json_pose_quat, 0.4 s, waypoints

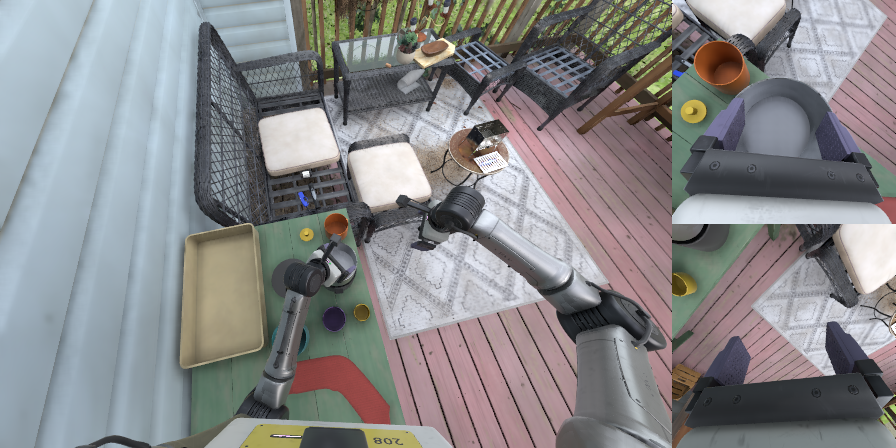R 470 -233 285, 14 8 -99, 96 -27 11, 94. L 402 -1 184, 49 -51 -70, -71 -70 0, 89. Base. Camera 219 2 874, 40 1 -92, 4 -100 0
{"right": {"position": [0.470, -0.233, 0.285], "rotation": [0.010, 0.792, 0.605, 0.081], "gripper": 0.094}, "left": {"position": [0.402, -0.001, 0.184], "rotation": [0.150, 0.851, -0.357, 0.354], "gripper": 0.089}, "base": [0.000, 0.000, 0.000]}

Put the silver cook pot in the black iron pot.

{"left": {"position": [0.402, -0.001, 0.137], "rotation": [0.150, 0.852, -0.357, 0.353], "gripper": 0.094}}
